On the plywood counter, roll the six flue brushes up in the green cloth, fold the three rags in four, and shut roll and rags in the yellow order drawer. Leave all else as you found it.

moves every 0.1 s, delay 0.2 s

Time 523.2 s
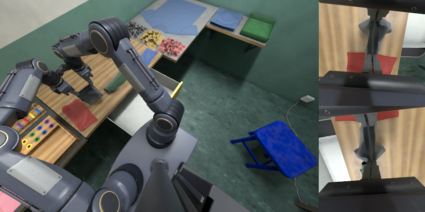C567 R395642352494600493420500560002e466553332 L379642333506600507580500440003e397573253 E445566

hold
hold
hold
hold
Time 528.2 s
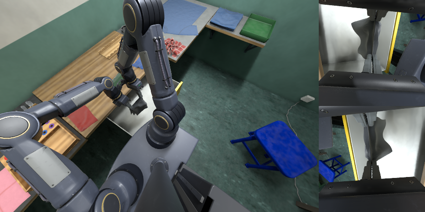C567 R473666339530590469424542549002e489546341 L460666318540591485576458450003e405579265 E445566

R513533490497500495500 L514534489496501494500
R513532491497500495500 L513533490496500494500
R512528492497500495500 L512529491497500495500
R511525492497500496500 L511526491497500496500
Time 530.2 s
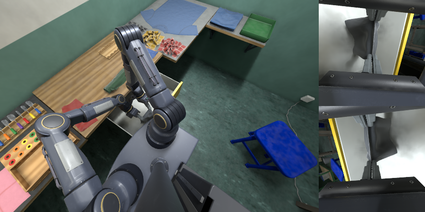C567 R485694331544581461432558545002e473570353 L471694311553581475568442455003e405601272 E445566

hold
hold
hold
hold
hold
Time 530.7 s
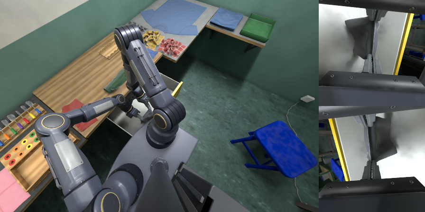C567 R485694331544581461432558545002e473570353 L471694311553581475568442455003e405601272 E445566

R503499497500499498500 L503501497500499497500
R506500496500498496500 L505504495500498495500
R506500495501497494500 L506507494500497494500
R504501496501496493500 L505509496501497494500e489520492
R499503500502496494500 L499511500502497495500e490519492
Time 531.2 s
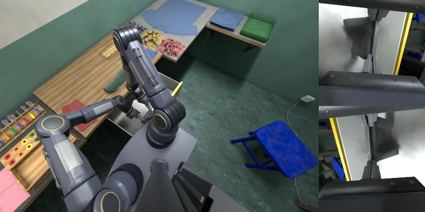C567 R487694330548579462434561543002e471571351 L473696310558578477566438457003e403604270 E445566

R493505504503497497500e484508492 L492512504503497497500e492516493
R489505507503498500500e488505494 L488510507503498500500
R487505508503499502500 L487508508503499501500
R487506508503499502500 L487507508502499503500
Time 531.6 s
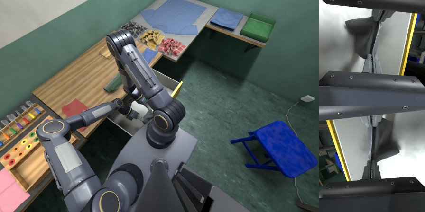C567 R484696332554577467435563543002e465574348 L471700311563576482564437457003e400611268 E445566

R488505508502499503500 L487505507502500503500
R490503507502500503500 L489503506502500503500
R493502505 L492503504
R496500502501500501500 L496501502501500501500
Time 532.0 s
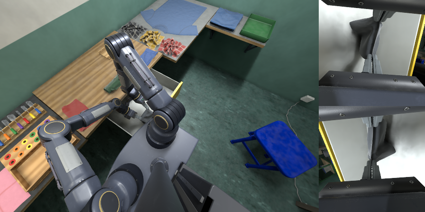C567 R479699335551580469433559544002e464575348 L466703315560579485567440456003e399611268 E445566

hold
R500499499 L500499499
hold
hold
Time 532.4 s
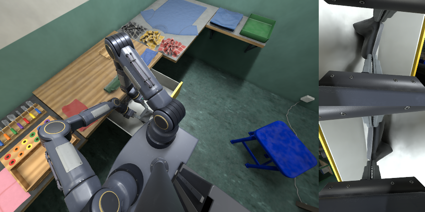C567 R478699336550581470432558544002e464575348 L465703316559579485567441455003e399611268 E445566

hold
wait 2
R499499500502500501500 L498500500501500502500
R497499502503499503500 L496501501503500504500
R495499503504499505500 L495501502504499505500
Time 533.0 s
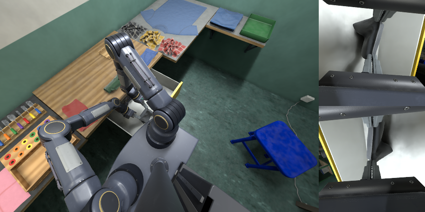C567 R478699336550582470432558545002e464574348 L464704316559580486568442455003e400611268 E445566

R493499503505499506500 L494501504505499505500
R492499504507499507500 L492501504507499507500
R491499505508499507500 L491502505507499508500
R492499505508499508500 L491502505507499508500
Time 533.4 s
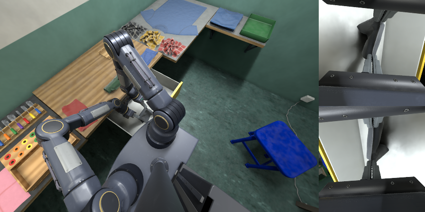C567 R475699338543587477427548548002e464571346 L462704317552585492573451452003e400607268 E445566

R492500505507500508500 L491502505507500508500
R491500505507500508500 L492501505507500509500
R492500505507500508500 L492502505507500509500
R493500505507499508500 L492502504506500508500
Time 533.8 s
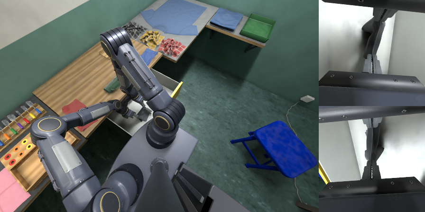C567 R471699340533594487422535552002e464567343 L458705320542591502578465448003e402600269 E445566

R494500504505500507500 L493501503505500507500
R495499503504500505500 L495500502504499505500
R497499502503500504500 L497500501503500504500
R498499500 L498500500502500502500
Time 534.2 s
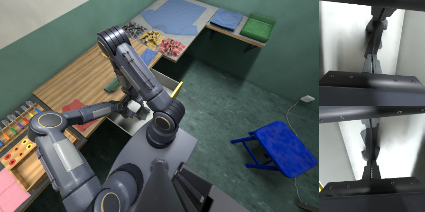C567 R468700342523597494419523554002e463565341 L455706322533594509581477447003e405594272 E445566

hold
hold
hold
Le496505498
Le491510495
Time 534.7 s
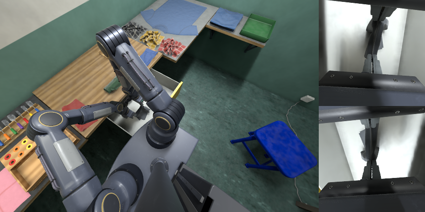C567 R468700342521598495418521554002e463565340 L455706322531594510582479446003e406593272 E445566

Le487514492
Le486516491
R500499500501500500500 L500500499500500501500e489516493
R499500501502500502500 L499500500501500503500e497505498
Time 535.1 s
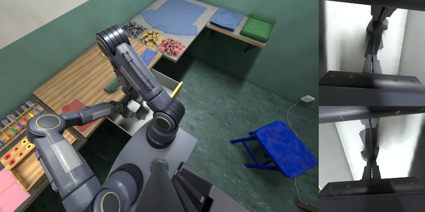C567 R468700342521598495418521554002e463564340 L455706322531594510582479446003e402598269 E445566

R498501502503500504500 L497500502502500505500e505496504
R498502504503500507500 L497500503503500507500
R497502505504500508500 L496501503504500508500
R496503506505500509500 L496501504505500509500
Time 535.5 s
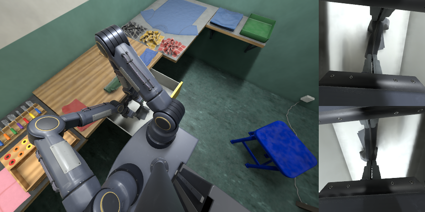C567 R467701343516599498417514554002e463565340 L454707324525596513583485446003e403598270 E445566

R495502505505500510500 L495501505505500510500
R495503506505500511500 L494501505504500511500
R495504506505500510500 L494501505504500511500
R495505506505500510500 L494503505505500511500
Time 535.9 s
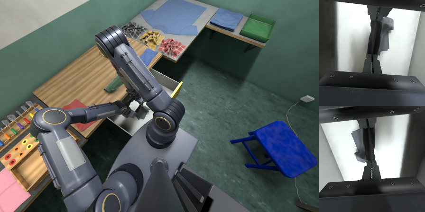C567 R465702346502600504417499555002e462565340 L451707326512597519584500445003e412590276 E445566

R494505506505499510500 L494504505505500511500
R494506506505499511500 L493504505505500511500
R494507506506500511500 L492504505505500511500
R494508506506500511500 L493505505505500511500
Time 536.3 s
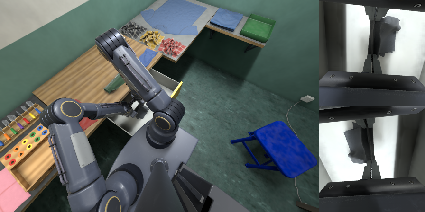C567 R462705349487599510417483554002e460569341 L449709328497597525582517446003e427585281 E445566

R493508506505500510500 L493505504505499511500
R493508506505500510500 L492506505505499511500
R492509507505499510500e500522511 L491507506505499510500
R490513508505499511500 L490510506504499510500
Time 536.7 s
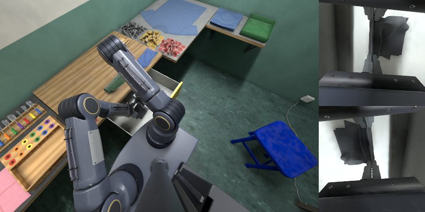C567 R459708352472594517421467552002e457577343 L445711331482593532579533448003e439585286 E445566

R488517508504499511500 L488512507504498511500
R488518508503498510500 L487512507503498510500
R488517508502498508500 L487512507502498509500
R489514507501499506500 L488510506501499506500
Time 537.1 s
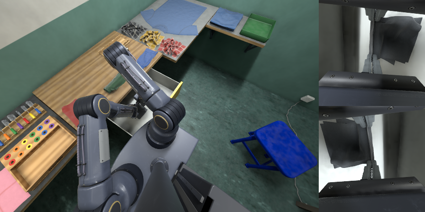C567 R454715355458588521426453548002e458588349 L441716334468588536574547451003e445591288 E445566

R490511506 L490508504500499503500
R493508504500499502500 L492506503499499502500
R495505503 L495504502
hold
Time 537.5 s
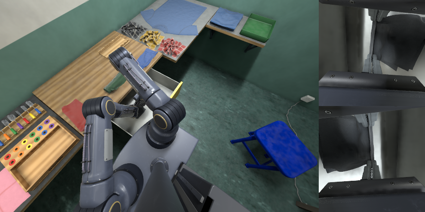C567 R450720358452585521428448547002e459595352 L436720337463585536572551453003e447597289 E445566

L499500499
hold
hold
R500499500500500500524 L500499499500500500523
hold
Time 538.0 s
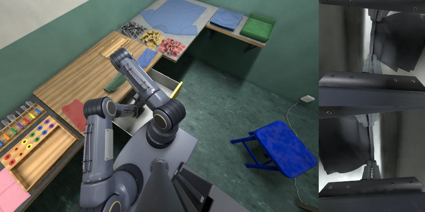C567 R449721358452585521428448547002e459595352 L436721338462585536571551452003e446598289 E445566

hold
hold
hold
hold
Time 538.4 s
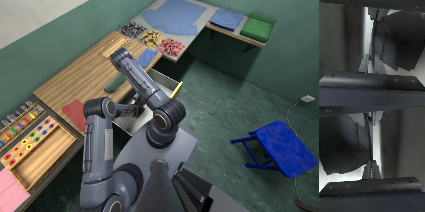C567 R449721359452585521428448547016e459595352 L436721337462586535571551452026e446598289 E445566

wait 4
R501498499 L501498498
R502495498 L502495498
R504491497 L503491497
R505486495500500499500 L505486495
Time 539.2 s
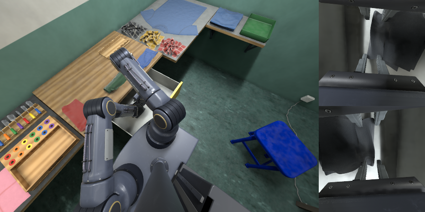C567 R450721358452585521428448547026e459595352 L436720337462586535571551452026e446597289 E445566

R507481494499500498500 L508481493499500499500
R510475493498500497500 L510476492498500497500
R513471492497500495500 L512472490497500495500
R515468490495500493500 L513468488495500492500
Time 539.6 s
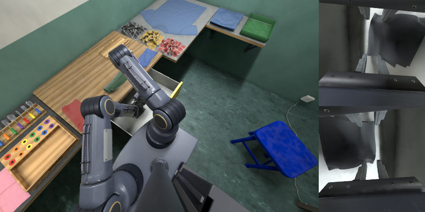C567 R452714357454586520428450548026e461586351 L438714336463586535572550452026e446589288 E445566

R516464490494500491500 L514463487494500490500
R516462491493500490500 L513462488493500490500
R514462492493500490500 L512462489493500490500
R511460494492500489500 L509460490492500489500
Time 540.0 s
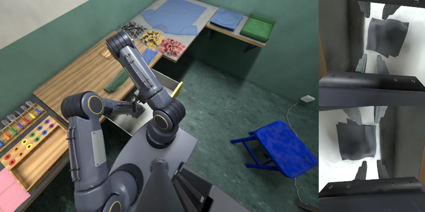C567 R458701353463592514423462551026e469567347 L444700331474592529577538449026e439575282 E445566

R508461496492500489500 L505460491492500489500e458486476
R506462500494500490500 L502462494493500490500e461491477
R506464502495500490500 L502465495494500491500
R505468501495500491500 L501469495494500492500
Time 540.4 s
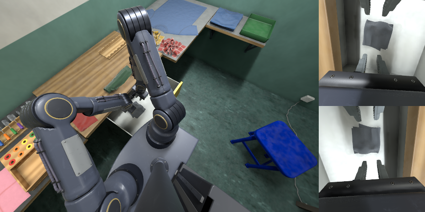C567 R463684351478597503418480554026e495549347 L447683328488598518582520446026e423567272 E445566

R504473499495500493500 L501474496495500493500
R502480497496500495500 L500481497497500495500
R502486498497500496500 L500486497498500496500
R501493499 L501492498
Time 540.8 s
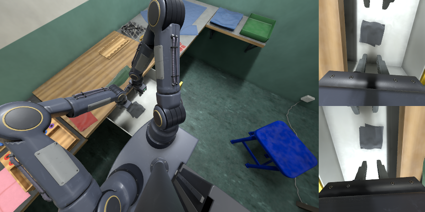C567 R465672352489599497417493555026e510545346 L448671326499599511583507445026e415565266 E445566

hold
hold
hold
R500499498
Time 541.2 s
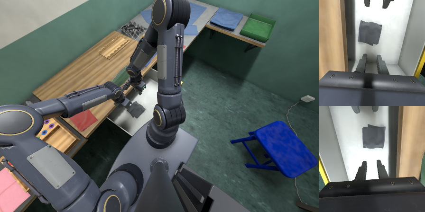C567 R465669352492600495417496555026e511545345 L448668326502600509583504445026e414565265 E445566

hold
R500499498 L499501499
R500499498
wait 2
R495496497500500500506 L496496498500500500506
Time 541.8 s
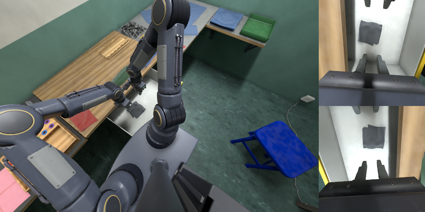C567 R465669352492600495417496555026e511545345 L448669326502600509583504445026e414565265 E445566

R490492496 L490492496
R482487494 L482488494
R477484492499500499500 L477484493499501499500
R470480490499501499500 L470480492
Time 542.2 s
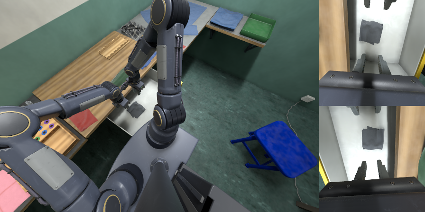C567 R461666350492600495417496555032e510544344 L444666325502600509583504445032e412564262 E445566

R464477489499501499500 L464477491
R458475487499501499500 L458475489499501499500
R456476486499501499500 L456476488
R454482485 L454482487499501499500e478501473
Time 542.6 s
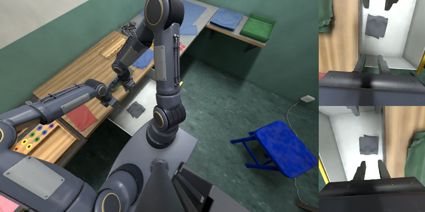C567 R446657346494600493417499556032e504543343 L429657322504600508583502444032e404561252 E445566

R452488484500502500500 L452489486500502499500
R451496482 L450496486500502500500
R450500482500502500500 L451500486500502500500
R450503482500502500500 L451503485500502500500
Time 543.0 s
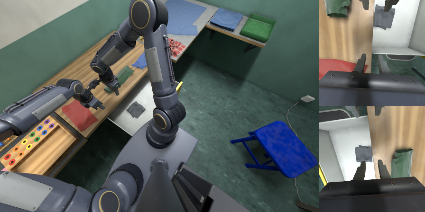C567 R426652340495600493419500558032e492546342 L409652316505600507581500442032e396562241 E445566

R450503482500503500500 L450504485500502500500
R451504482 L450504485500502501500
R451505482500502501500 L451505486500502501500
R451509483500502501500 L452509487500502500500
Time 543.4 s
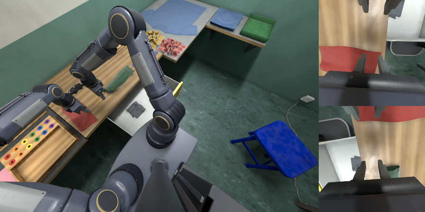C567 R405654332495600493421500561032e475554340 L388654310505600507579500439032e390565233 E445566

R453513484501503501500 L453513488500502500500
R458517486 L458517490500502500500
R464518488500502501500 L465518493500502501500
R471516492 L473517495500502501500
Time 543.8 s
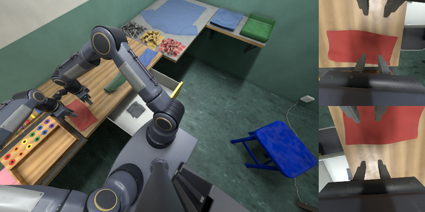C567 R386659326494600494422500563032e458564335 L369659305506600507577500437032e385573230 E445566

R478514494500502500500 L479514496
R485510495 L485509497500501500500
R491506496 L492505499
L497502499
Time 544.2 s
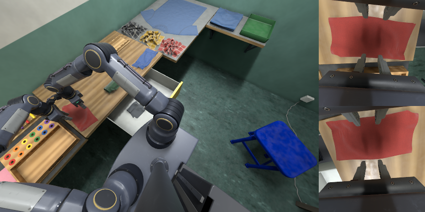C567 R376666323495600493424500565032e450573331 L359666303506600507576500435032e383579231 E445566

R500500500500500501500
L501499500
hold
R501499500
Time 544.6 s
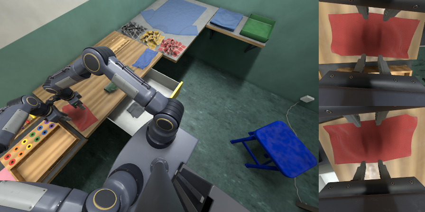C567 R374666322494600493424500565032e449574330 L358666303506600507576500435032e382580231 E445566

hold
R501499501 L502499500
R502499501
R502499501
hold
L501499500
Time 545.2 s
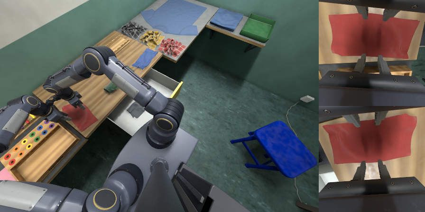C567 R374666323494600493424500565032e449574331 L358666303506600507576500435032e383580231 E445566

hold
R501501500 L502501500
R501504500 L502504500e498506501
R501508500 L501508500e497509501
R501511499 L501510500
R501513499 L501511500
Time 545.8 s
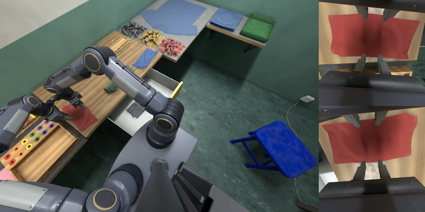C567 R374668323494600493424500565032e449575331 L358667304506600507576500435032e382581231 E445566

R501513499 L501513500
R501511500 L501513500
R501510499 L501510500
R501508499 L501507499
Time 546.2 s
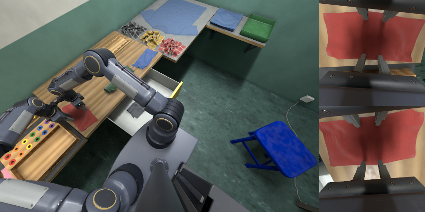C567 R374673323494600493424500565032e447578331 L358673304506600507576500435032e381584232 E445566

R501505500 L501505499
R501502500 L501503500
R501501500
hold
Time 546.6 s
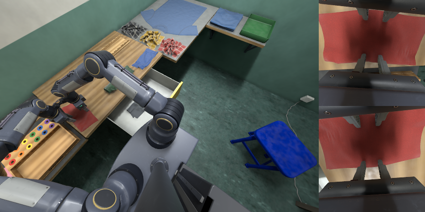C567 R374676323494600493424500565032e447580331 L358676304506600507576500435032e381586233 E445566

hold
R501501500500500500497 L501499500500500500497
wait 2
R501501500500500500497
R501501500500500500497 L501500499500500500497
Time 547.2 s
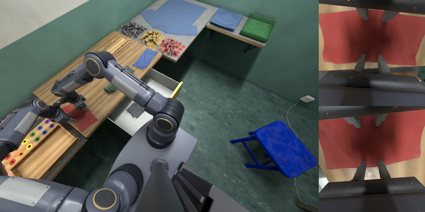C567 R374676323494600493424500565029e447580331 L358676304506600506576500435029e381586233 E445566

R501501500500500500497
R501501500501500500497 L501499499500500501497
R501501499501500500497
R501501499500500500497 L501500500500500500497
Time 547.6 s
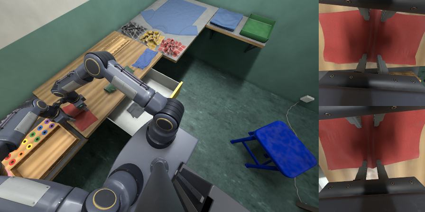C567 R374676323494600493424500565024e446580331 L358676304506600507576500435023e381586233 E445566

R501501500500500501497
R501501500500500501497 L501499500500500500497
R501501500500500500497
R501501500500500500497 L501500500500500500497
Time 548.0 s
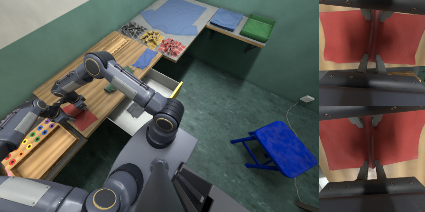C567 R374676323494600494424499565018e447580331 L358676304506600506576500435017e381586233 E445566

R501501500500500500497
R501501500500500500497 L501499500500500500497
R501501500500500500497
R502501500500500500497 L501500500500500500497
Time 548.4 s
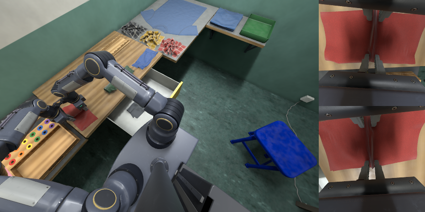C567 R374676323494600493424500565013e446580331 L358676304506600506576500435012e381586233 E445566

R502501500500500500497
R501501500 L501500499500500500497
R501501500501500500497
hold
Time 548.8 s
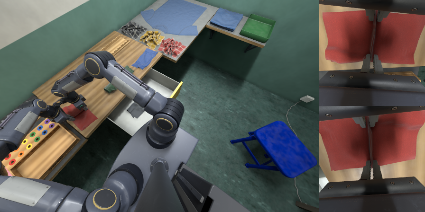C567 R374676323494600493424500565006e447580331 L358676304506600506576500435005e381586233 E445566

L501500500500500500497
hold
hold
R501501500500500500506 L500500499500500500506
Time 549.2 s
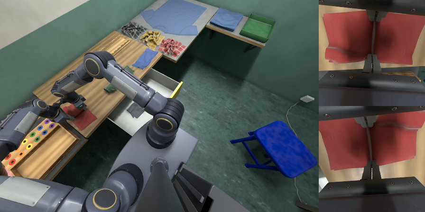C567 R374676323494600494424499565003e446580331 L358676304506600506576500435002e381586233 E445566

hold
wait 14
R502501500500500500492 L501500500500500501492
hold
hold
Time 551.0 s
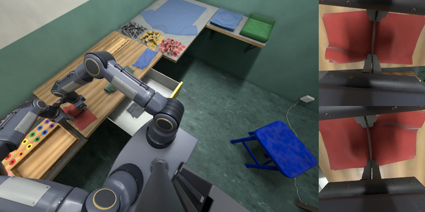C567 R374676323494600494424500565003e446580331 L358676304506600506576500435002e381586233 E445566

hold
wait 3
R501500499 L501498499
R502498499 L501497499
R502494499 L501494499
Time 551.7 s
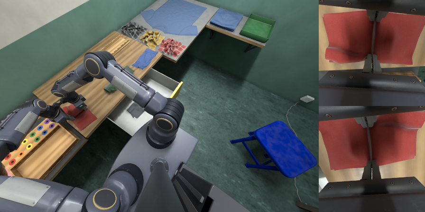C567 R374676323494600494424500565002e446580331 L358676304505600506576500435002e381585233 E445566

R502490500 L502490499
R502486500 L502486499
R502484500 L502483499
R503481500 L503480499
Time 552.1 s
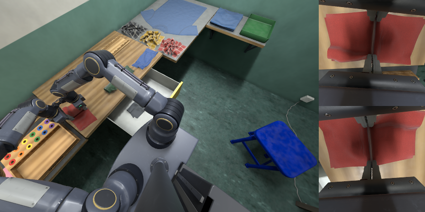C567 R375674322494600494424500565002e448577331 L359673304505600507576500435002e382583232 E445566

R505477500 L505477500
R507473501500499500500 L506474501
R508471502 L508472501500499500500
R509471503500499500500 L509471502e504489496
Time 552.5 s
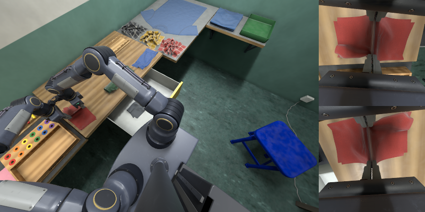C567 R376665322494600494424500565002e451572331 L360665304505600507576500435002e383578231 E445566

R508471503 L509470501
R508472502 L508472501500499500500
R507475501500499500500 L507474501
R507477502 L507478501
